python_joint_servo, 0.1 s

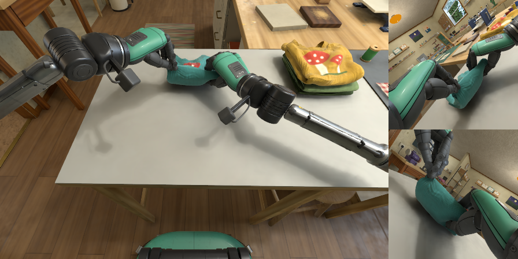R joints 47 49 -57 117 -6 -27 63, 570 -39 899, 59 38 -72, 61 38 70, 4, tips 14 33 125, 22 51 126, 7 53 127, -13 48 122, -28 84 110. L joints 53 53 -47 122 49 -41 22, 540 57 955, 37 -34 -86, -65 57 -50, 0, tips 13 -46 124, 22 -48 125, 3 -52 128, -13 -47 122, -28 -49 110. Torso joints 204. Base. Head 0 46. Camera 153 0 1239, 56 0 -83, 0 -100 0
right.servo_j([0.814, 0.856, -0.997, 2.036, -0.096, -0.470, 1.104])
right.gripper.move(0.004)
right.move_thumb(0.014, 0.033, 0.125)
right.move_index(0.022, 0.051, 0.126)
right.move_middle(0.007, 0.053, 0.127)
right.move_ring(-0.013, 0.048, 0.122)
right.move_little(-0.028, 0.084, 0.110)
left.servo_j([0.932, 0.925, -0.818, 2.131, 0.852, -0.714, 0.378])
left.gripper.move(0.000)
left.move_thumb(0.013, -0.046, 0.124)
left.move_index(0.022, -0.048, 0.125)
left.move_middle(0.003, -0.052, 0.128)
left.move_ring(-0.013, -0.047, 0.122)
left.move_little(-0.028, -0.049, 0.110)
torso.move(0.204)
base.move(0.000, 0.000, 0.000)
head.move(-0.001, 0.801)

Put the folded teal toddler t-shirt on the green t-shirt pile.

right.servo_j([0.775, 0.851, -0.947, 2.048, -0.150, -0.445, 1.126])
right.gripper.move(0.000)
right.move_thumb(0.021, 0.079, 0.100)
right.move_index(0.018, 0.024, 0.111)
right.move_middle(0.005, 0.037, 0.119)
right.move_ring(-0.012, 0.047, 0.122)
left.servo_j([0.918, 0.925, -0.822, 2.127, 0.839, -0.702, 0.378])
left.move_thumb(0.022, -0.089, 0.098)
left.move_index(0.017, -0.024, 0.112)
left.move_middle(0.005, -0.035, 0.118)
